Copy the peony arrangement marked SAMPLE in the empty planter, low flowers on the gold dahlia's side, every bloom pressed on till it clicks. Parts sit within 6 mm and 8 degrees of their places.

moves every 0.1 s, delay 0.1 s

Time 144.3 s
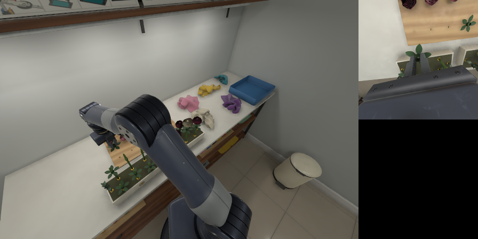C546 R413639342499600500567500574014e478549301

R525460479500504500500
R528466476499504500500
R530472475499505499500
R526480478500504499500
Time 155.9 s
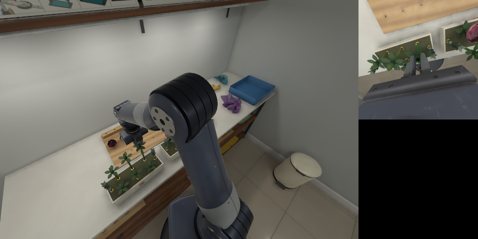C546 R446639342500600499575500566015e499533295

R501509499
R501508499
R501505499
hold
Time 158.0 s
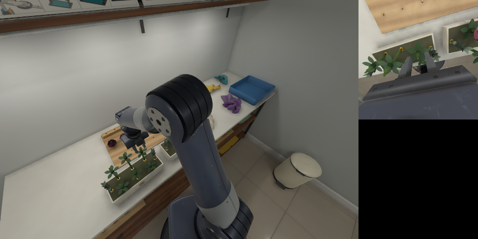C546 R445642341499600501575500566039e498534295

R475490526504498503500
R471504531505498504500
R469516532505498505500
R470524531505498505500
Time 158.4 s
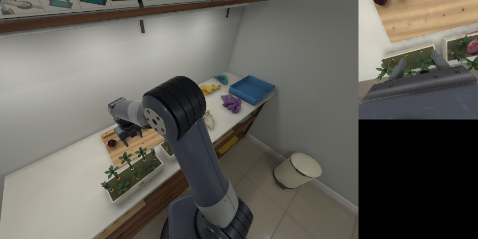C546 R436638350495600505573500568070e494537299

R471527530505498505500
R472528529505498505500
R472529529505498505500
R472529528505497505500
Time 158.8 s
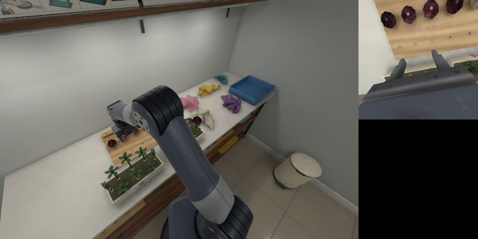C546 R422650364489599512571500570070e484548308

R473529528505497505500
R474529527505498505500
R475527525504498505500
R480522520503499504500
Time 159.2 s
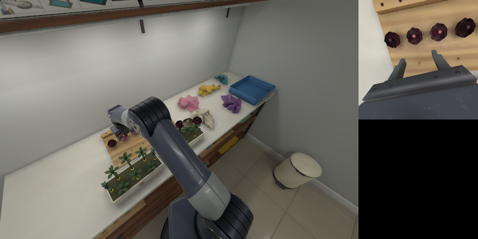C546 R410663376482597518568500573070e476563317

R485515514503499503500
R492507507
hold
hold
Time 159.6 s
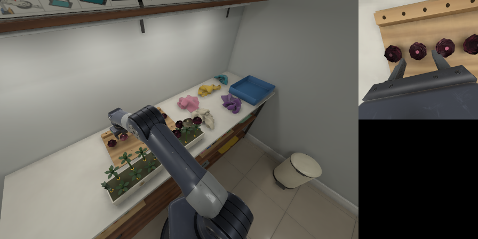C546 R403670382478595520567500574070e472573320

hold
hold
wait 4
R499509501
R496520503
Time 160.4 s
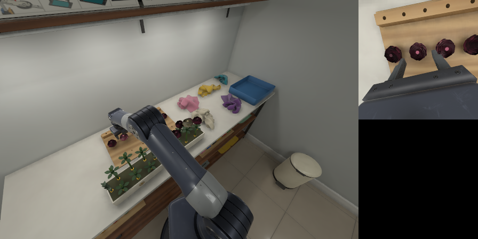C546 R403670383477595521567500574070e472573320

R495522504
R496516504
R497514503
R498512502
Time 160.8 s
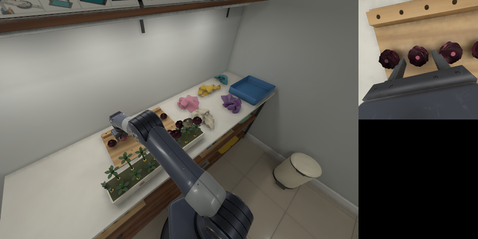C546 R401679384478595520567500574070e469581323

R499507501
R500501500
hold
hold
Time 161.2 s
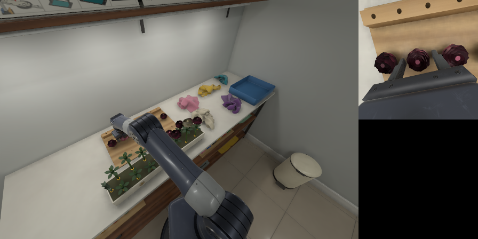C546 R400682385477595521567500574070e468584323

hold
R501499500500500500460
R501499500500500500460
R501499499500500500460
R501499499500500500460
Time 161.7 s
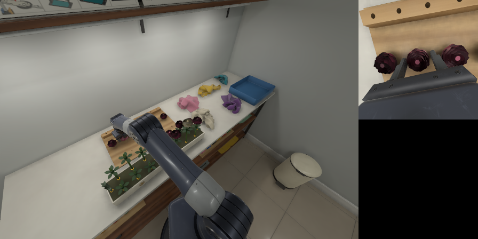C546 R400682385478595520567500574059e468584324

R501499499500500500490
R501499499500500501490
R501493499500500501490
R501483499
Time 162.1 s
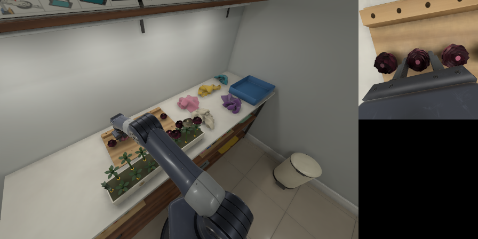C546 R400682385477595520567500574053e469584324

R502476496
R504475489
R507473479
R510468470
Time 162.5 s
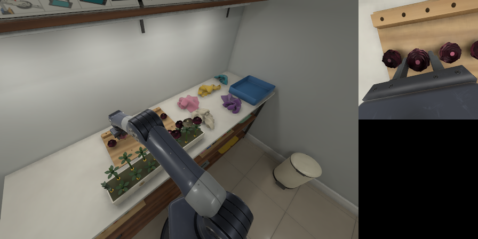C546 R401674383477595520567501574053e470577321

R512465465
R513464462500501499500
R512466462
R513466461
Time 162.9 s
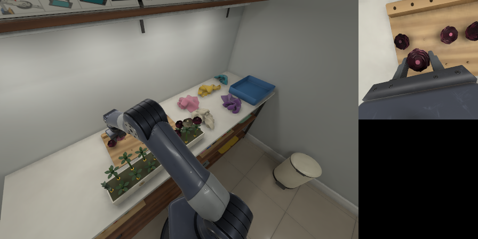C546 R405660369477595521568500574053e475559311

R513467461
R513468461500499500500
R513468460
R513468460499499500500
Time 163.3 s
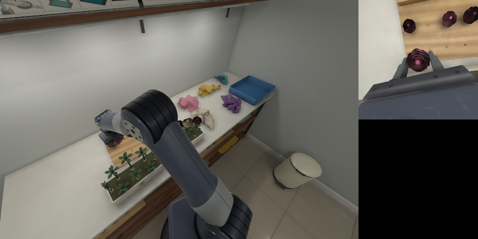C546 R410647354477595521568500574053e483544299

R513469460
R513470459500498499500
R514474457500497500500
R515478455500497500500
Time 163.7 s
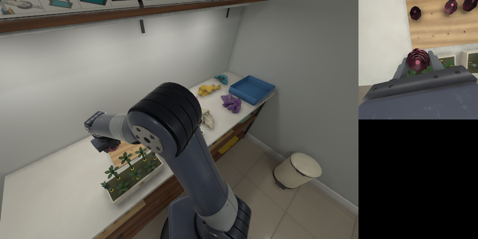C546 R416632335477595521566500575053e494533287

R515490455500497500500
R514507455499497499500
R513522460499497500500
R511532467500497500500
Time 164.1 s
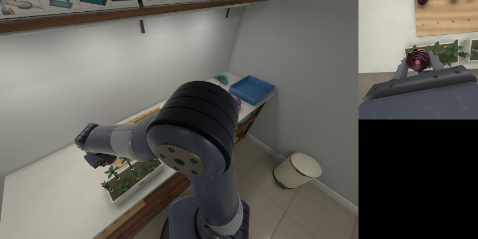C546 R421627318476595520563500578053e503527277

R509533475499497500500
R506526482
R505517488500499500500
R503507494500499500500
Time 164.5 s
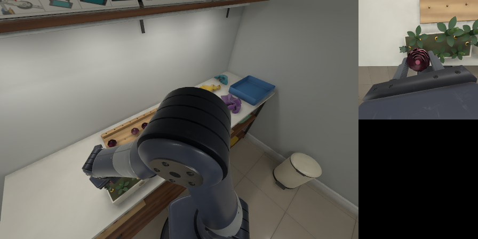C546 R425642303475595518560500580053e500528275

hold
hold
hold
hold
hold
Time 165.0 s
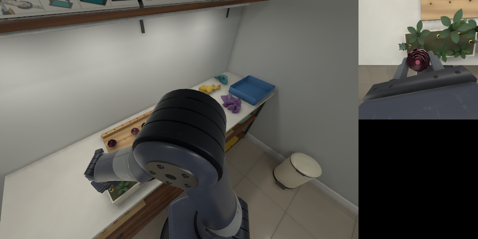C546 R426644302475595518559500581053e499528275

R501500501
hold
R501500501
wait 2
R501511500
R501522500
R500523500
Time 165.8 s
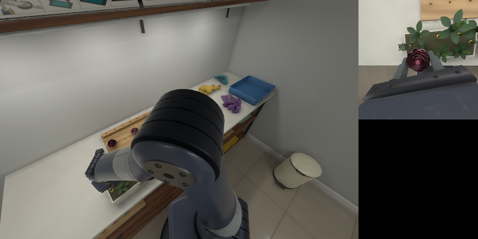C546 R426646302475595518559500581053e497529275

R500517500
R501512500
R501509500
R501504500
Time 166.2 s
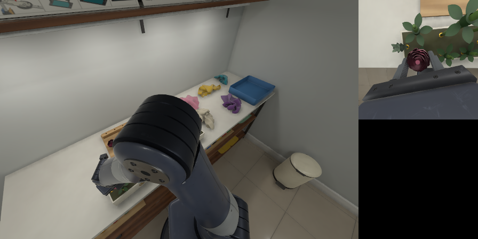C546 R426654302476595518559500581053e491532277

hold
hold
hold
R501504500
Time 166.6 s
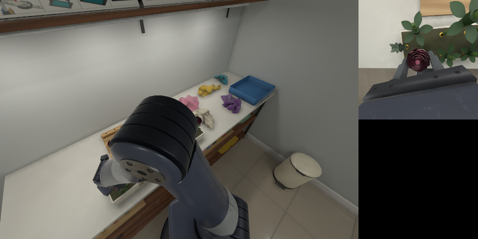C546 R426655302475595518559500581053e490532277

R501508500
R501509500
R501510499
R502511500
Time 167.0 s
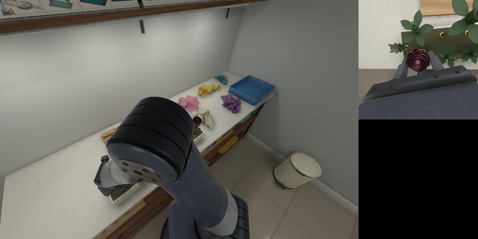C546 R425657302475595519559500581053e489533278

hold
hold
hold
R502505500
R502501500
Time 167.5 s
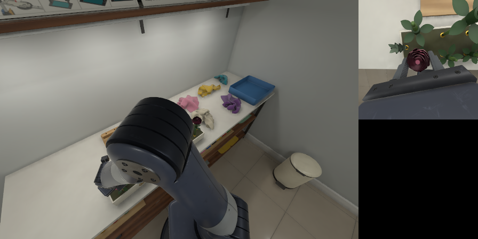C546 R425657303474595519559500581053e488533278

R502500500
R502500499499500500513
hold
R501499500
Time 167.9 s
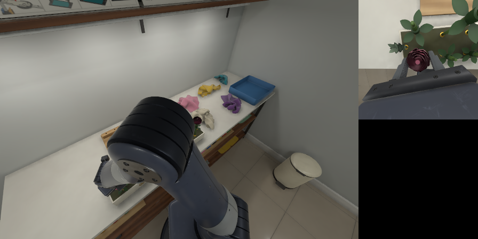C546 R426657302475595518559500581059e489533278

hold
R501497500
R504488498
R507477496500500500504
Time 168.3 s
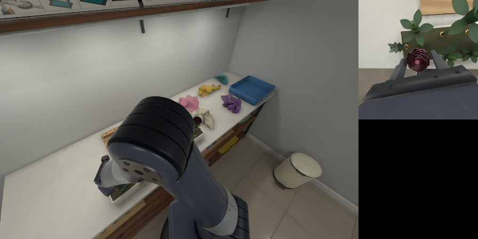C546 R426657302475595518559500581066e490533278

R507471498
R504468503501501500500
R501464512500502500500
R500459520500503500500
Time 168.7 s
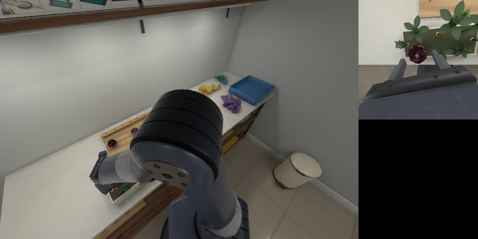C546 R428645302475595519560500580070e499528275

R498458527500504500500
R498462532500504500500
R497475539500505500500
R497490546500505500500
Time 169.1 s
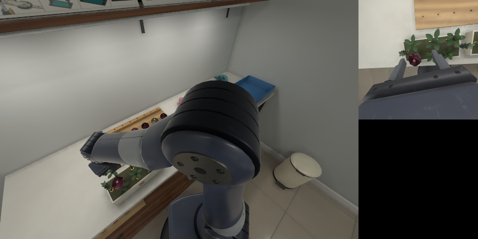C546 R427628313476595519564500577070e507525275

R496508548500505500500
R496519546501505500500
R497524545501504500500
R497526544501503500500
